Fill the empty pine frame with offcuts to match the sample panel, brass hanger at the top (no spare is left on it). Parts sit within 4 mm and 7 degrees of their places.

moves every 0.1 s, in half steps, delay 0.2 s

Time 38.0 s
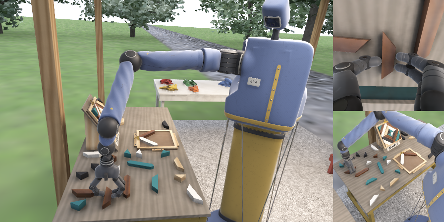C521 R442699477500600499599500510033t500471659i515527660m485527660e458551568

Rt500501499i500498499m500499499
Rt500503497i500497498m500498498
R504494502
R504484502
R505464509500504500500t500503499
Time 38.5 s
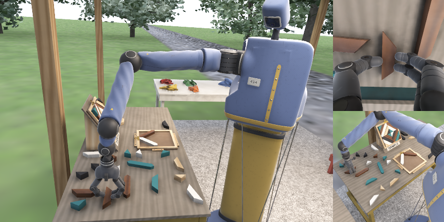C521 R442699477500600499599500510027t500475660i515524661m485524660e458552568

R507446519500508500500
R510442536500518500500
R516452553500526500500t500504498i500496498m500497499
R522472578500538500500
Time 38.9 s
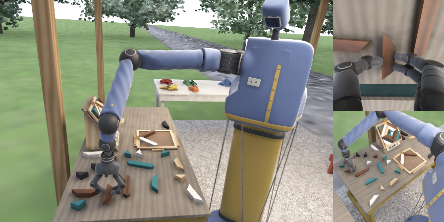C521 R443693479500600499600500507026t500475658i515524660m485524660e457549572

R526488599502550499500t500505498i500495498m500496499e489498589
R529494616502558499500
R535496629502564499500t500506497m500495499
R538498641502568499500t500507497i500494498
